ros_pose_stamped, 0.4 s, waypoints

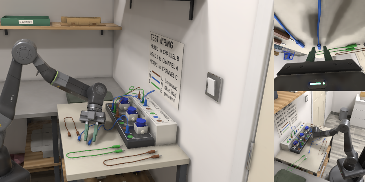R 311 -394 24, -53 -35 -77, 55 -84 0, 27. Base. Camera -481 -1269 636, 75 59 -31, 63 -78 4
pose: {position: {x: 0.3110, y: -0.3944, z: 0.0236}, orientation: {x: 0.902, y: 0.269, z: -0.324, w: 0.096}}
gripper: {position: 0.0272}
base: {forward: 0.0000, left: 0.0000, turn_left: 0.000}

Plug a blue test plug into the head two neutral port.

pose: {position: {x: 0.3103, y: -0.3948, z: 0.0169}, orientation: {x: 0.903, y: 0.268, z: -0.321, w: 0.096}}
gripper: {position: 0.0002}
